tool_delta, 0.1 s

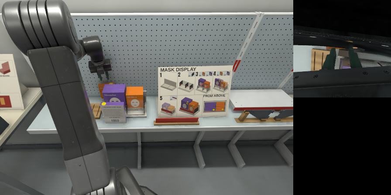R -251 466 684, -4 97 25, 97 -2 23, 29. Base. Head -36 42. Camera 653, 0 67 74, 100 0 0

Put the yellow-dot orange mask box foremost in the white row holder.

R502499512500500506500 B500500500
